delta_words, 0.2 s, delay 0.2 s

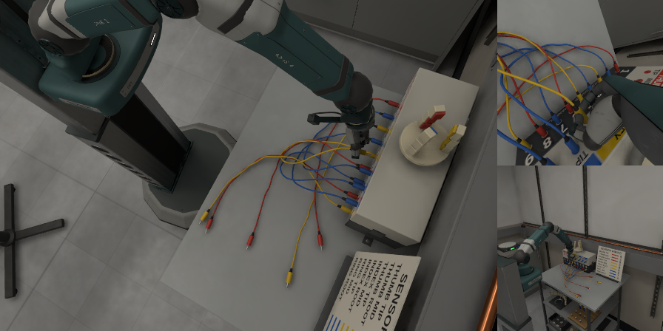R 165 814 282, 8 76 -64, 39 57 72, 0, tips 18 36 105, 19 58 107, 7 45 62. Base. Camera 945, -13 94 31, 99 13 0

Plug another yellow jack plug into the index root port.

R right 3 near 2 tipaway 0 close 1t501510496i503489493m500500499 B500500500
